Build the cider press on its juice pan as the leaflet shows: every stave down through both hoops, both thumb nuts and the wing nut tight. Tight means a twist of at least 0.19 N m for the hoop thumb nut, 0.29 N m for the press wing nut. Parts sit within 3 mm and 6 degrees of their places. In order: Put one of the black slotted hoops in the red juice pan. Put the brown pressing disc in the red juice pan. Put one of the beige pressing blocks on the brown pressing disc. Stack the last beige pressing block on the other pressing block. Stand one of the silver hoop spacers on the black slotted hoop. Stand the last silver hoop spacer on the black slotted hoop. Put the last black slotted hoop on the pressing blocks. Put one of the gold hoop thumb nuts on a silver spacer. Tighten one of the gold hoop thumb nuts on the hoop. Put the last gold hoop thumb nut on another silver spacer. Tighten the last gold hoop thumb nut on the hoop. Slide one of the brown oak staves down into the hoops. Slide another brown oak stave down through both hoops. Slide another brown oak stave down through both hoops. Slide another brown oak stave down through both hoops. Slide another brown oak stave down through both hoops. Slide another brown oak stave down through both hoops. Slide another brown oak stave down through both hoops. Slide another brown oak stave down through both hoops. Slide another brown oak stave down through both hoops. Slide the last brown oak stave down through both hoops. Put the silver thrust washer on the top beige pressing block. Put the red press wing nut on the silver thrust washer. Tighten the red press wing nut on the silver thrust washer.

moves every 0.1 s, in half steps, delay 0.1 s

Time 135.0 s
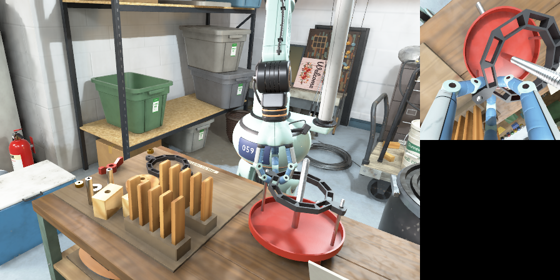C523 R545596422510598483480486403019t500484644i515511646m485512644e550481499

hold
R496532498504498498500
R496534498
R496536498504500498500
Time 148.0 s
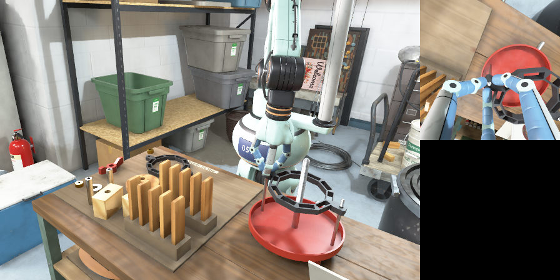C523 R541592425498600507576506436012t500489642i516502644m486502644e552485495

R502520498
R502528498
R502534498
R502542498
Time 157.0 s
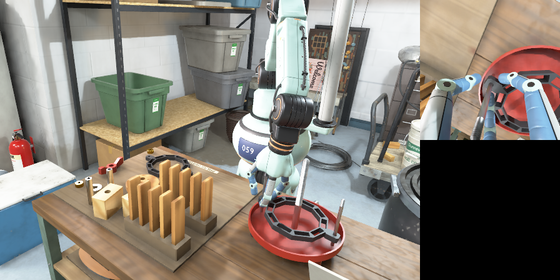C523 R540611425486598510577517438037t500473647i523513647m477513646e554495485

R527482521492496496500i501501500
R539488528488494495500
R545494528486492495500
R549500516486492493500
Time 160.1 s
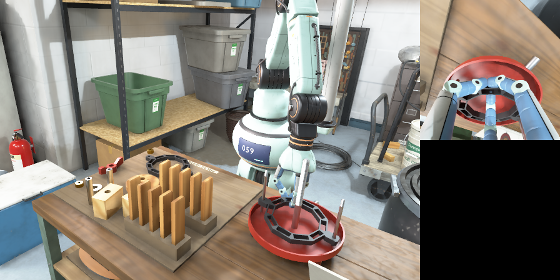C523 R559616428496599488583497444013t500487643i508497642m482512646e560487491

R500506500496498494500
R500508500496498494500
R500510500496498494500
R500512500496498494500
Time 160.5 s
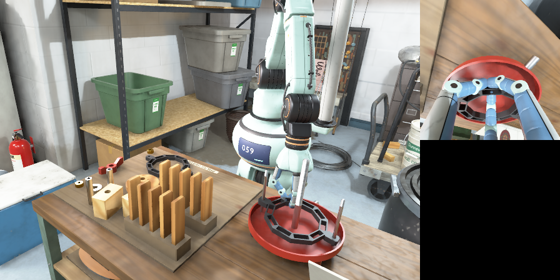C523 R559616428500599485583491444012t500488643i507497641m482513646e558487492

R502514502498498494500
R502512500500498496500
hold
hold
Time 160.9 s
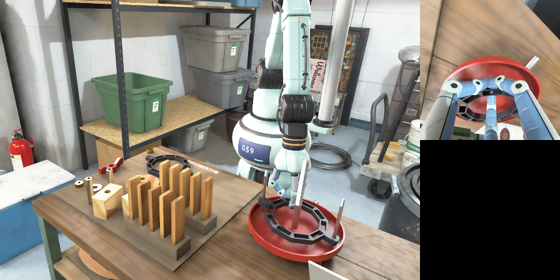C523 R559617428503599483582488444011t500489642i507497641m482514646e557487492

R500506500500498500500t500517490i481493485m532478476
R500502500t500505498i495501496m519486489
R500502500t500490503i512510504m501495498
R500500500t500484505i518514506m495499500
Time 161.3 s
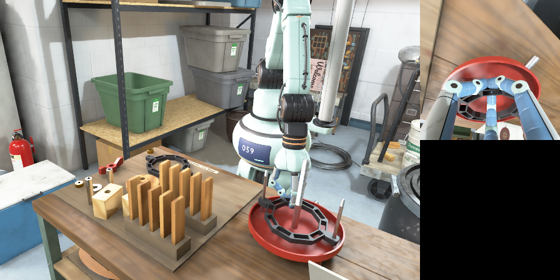C523 R559616428503598483582488445012t500488642i507498641m482514647e557486492

R500490500t500483505i518515506m494499500
R500478502t500488503i510510503
R500470502t500497501i503504501
R500474500t500501500i499501500m500500499
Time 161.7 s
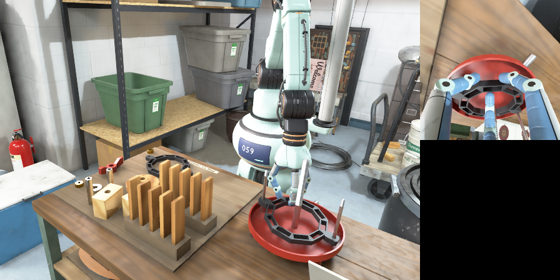C523 R559612428503598483583488445041t500470647i524514647m476513647e557484495

R500484498m501500500
Rt500502499
hold
hold
R494500498500516504500t500505500i495497500m505497500
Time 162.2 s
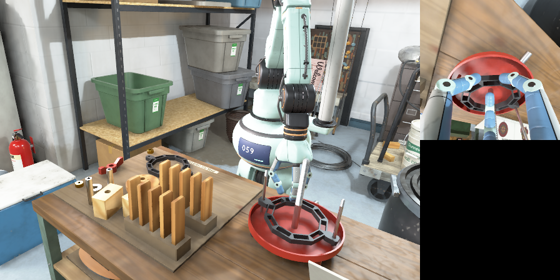C523 R559610428503599483583488445038t500473647i524514647m476513647e557483496

R486498493498532506500
R484496491498538508500t500505500m505497500
R482494493498542510500t500505500i495497500m505497500
R482494493496544510500t500505500i495497500m505497500
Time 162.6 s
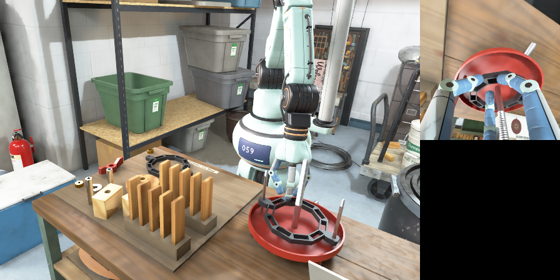C523 R556609427495598482568491427027t500479647i519511647m481510647e559483496

R482494491494544510500t500505500i495497500m505497500
R482496491494542510500t500505500i495497500m505497500
R484498491496540508500t500505500i495497500m505497500
R486500491496536508500t500505500i495497500m506497500
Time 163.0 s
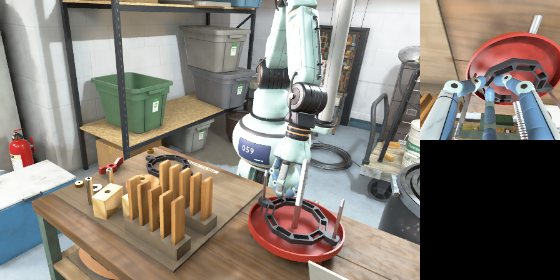C523 R552608425482597482542491410014t500485647i513508647m487507647e560484495

R486500493498534508500t500505500i495497500m506497500
R486500493498534506500t500505500i495497499m506497499
R486502491498534506500t500505500i495497499m505497499
R486502491498532508500t500505500i495497500
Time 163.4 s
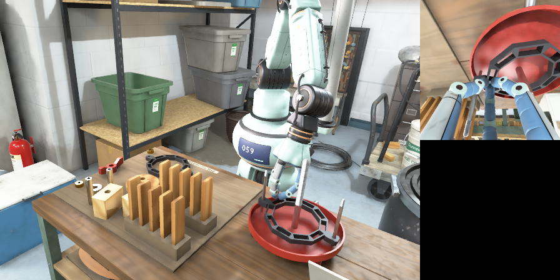C523 R548608423474595486518490402001t500491647i508504647m493504647e561486492

R486502493496532508500t500504498i494497497m507496497
R486500493496532508500t500505497i494496496
R486502493496530508500t500505497i494496496m508496496
R490506494496522508500
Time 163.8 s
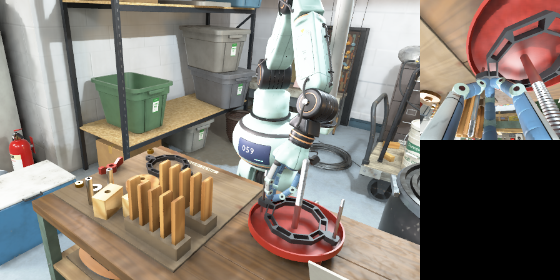C523 R545609422467594490497488401000t500492647i507504647m494503648e562488490

R494510498498514506500t500505498
R498508498
R500504500
hold
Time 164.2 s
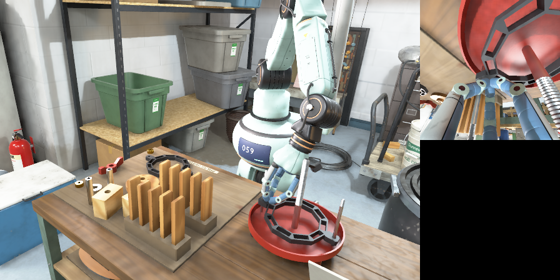C523 R544610421462592492485486402000t500492647i507504647m494503648e563491487

hold
R500506500
R500512500
R500514500m507496497
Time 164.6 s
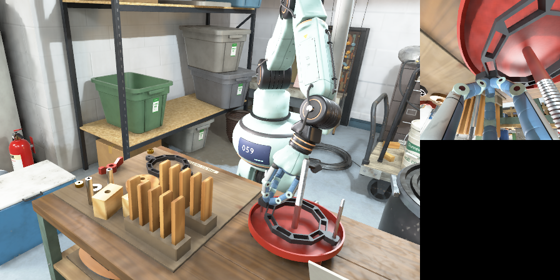C523 R544611421462592492485486402000t500493647i507504647m494504648e563491487

R500520500t500514492i481489488m519488487
R500526498t500523485i470482475m531482473
R498530498t500528480i466479467m536478464
R496534500
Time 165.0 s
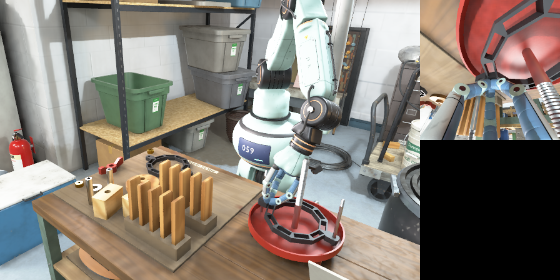C523 R544612421462592492485485402000t500496645i504505646m494504648e563492486

R496540500t500526481
R494546498t500525482
R494550498
Rt500522485i470478471m536479466
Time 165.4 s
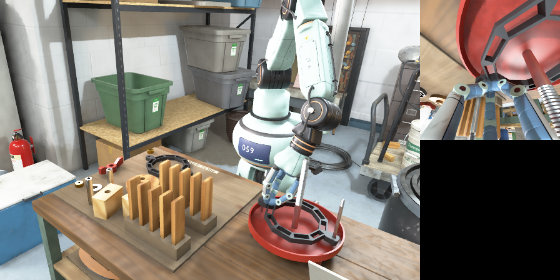C523 R545612422461592491486484402000t500498643i503507645m494504648e563492486

Rt500519488i474480477m532481472
Rt500515491i478482482m528483478
Rt500511494i482485487m523486483
Rt500507497i487487492m518489488
R494536498t500503500i493490496m513492492
R496520498502500498500t500501501i495492498m511493494
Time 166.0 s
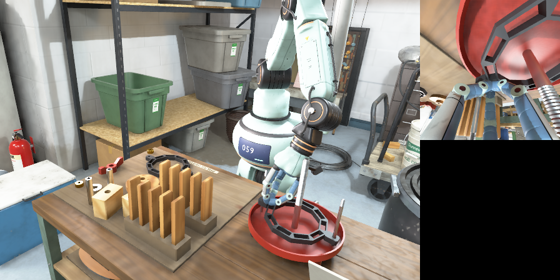C523 R545612422461592491486484402000t500498643i502507645m493505648e563492486

R498508500
R500492502500500500500t500502500i495491497
R500462502
R500430500t500505498i492492495m512493493
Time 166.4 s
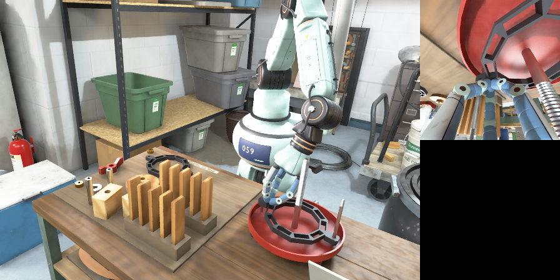C523 R545610422461592491486484402000t500495646i505506647m493504648e563491487

R500400500t500507496i490492493m513493492
R500384500t500508496i489491493m515492491
R502378498t500509495i488491492m516492490
R504380492504498498500t500509495i487490491m517491489
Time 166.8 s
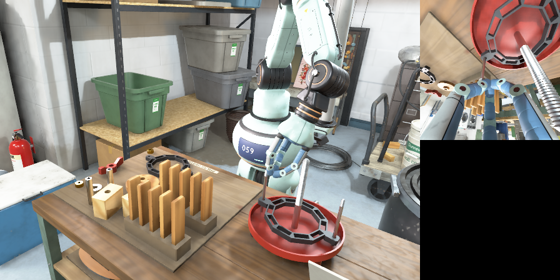C523 R545584422462592490486484402000t500495646i505505647m493503648e563480500

R513402477510494492500t500510494i486489490m518490488
R524426455517488487500t500508496i489491493m515492491
R537470430525478479500t500502499i496495497m508497496
R546510412529472471500i496496497
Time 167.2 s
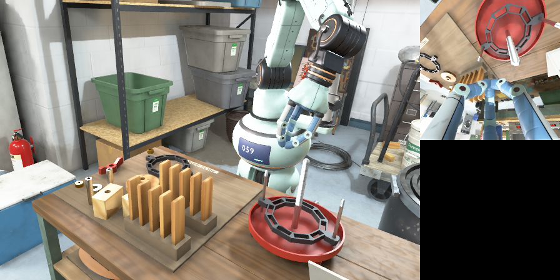C523 R550567413471596498495497400000t500494646i505505647m493503648e563482497

R551544406530470467500m508497496
R548566412526470469500
R537590430519474473500
R527610449515480479500t500502498
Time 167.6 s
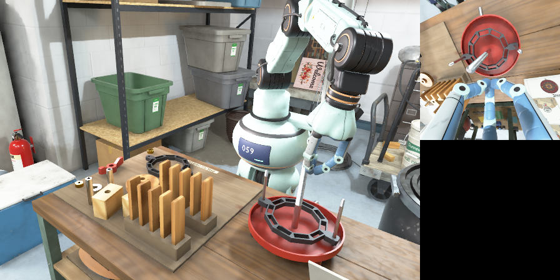C523 R561580395491599514518515403000t500494646i505505647m493504649e564510473

R513618471509488486500m507497496
R505612488502494492500
R500586500
R498558504
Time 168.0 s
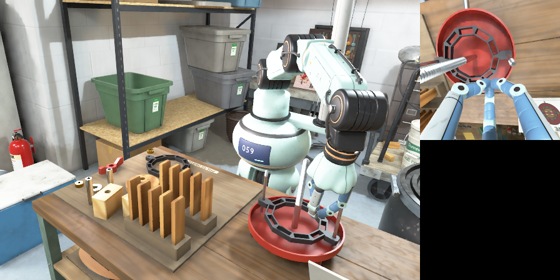C523 R563600392497598518525519405000t500493646i505505647m493503648e563525466

R498530502
R500510500i496496497
R500502500
Rm507498496
R500502500
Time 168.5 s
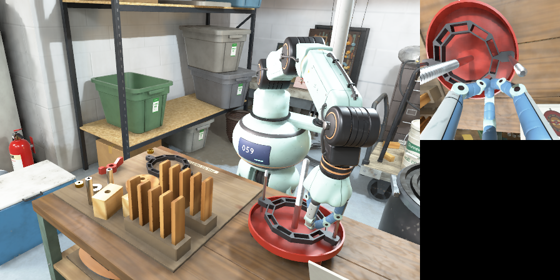C523 R563606392497598518525518405000t500493646i505505647m493503648e563526466

R500508500t500497500i501499499m502501498
R500514500498500502500t500486501i511505500m491507499
R500518500496500504500t500480500i518510500m483512499
R502518502t500482500i517510500m483511500
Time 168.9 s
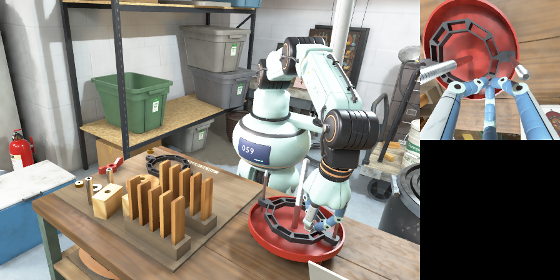C523 R563608392496599517525517405011t500485646i511507646m489506647e563526466

R502518502498500502500t500490500m489507500
R500516500498500502500m495502500
R500516500i502501500
R500516500
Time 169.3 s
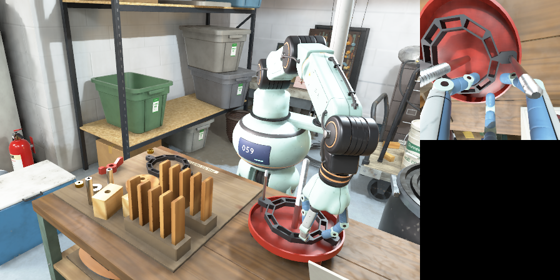C523 R563612392494599515524516404042t500471646i525515646m475515647e564526466

R500514500498500500500t500501500i500499500m501499500
R500514500
R500514500
R500516500
